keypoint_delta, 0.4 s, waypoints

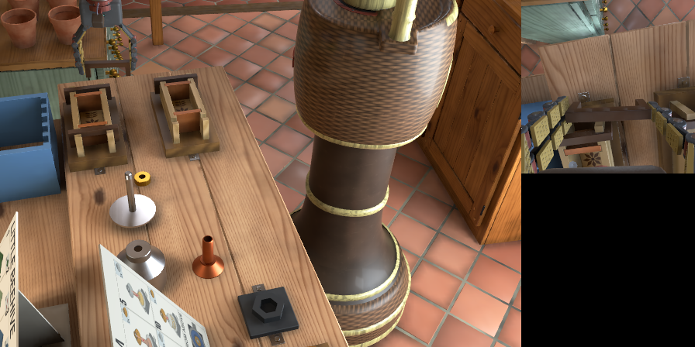R -335 833 1315, -2 100 0, 99 2 17, 107. Base. Camera 941, 3 66 75, 100 -5 0

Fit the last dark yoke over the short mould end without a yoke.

R590458429516502496492499504 B500500500
